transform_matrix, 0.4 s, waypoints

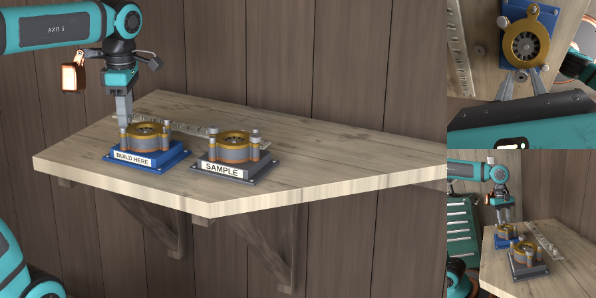R 384 -76 86, 0 0 -100, -96 -29 0, 34. Camera -925 -918 712, 83 38 -42, 41 -91 -2
matrix: 0.292 -0.956 -0.001 0.384 -0.956 -0.292 -0.005 -0.076 0.004 0.002 -1.000 0.086; gripper: 0.034

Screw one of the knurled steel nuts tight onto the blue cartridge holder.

matrix: 0.293 -0.956 -0.002 0.385 -0.956 -0.293 -0.005 -0.076 0.004 0.003 -1.000 0.087; gripper: 0.012
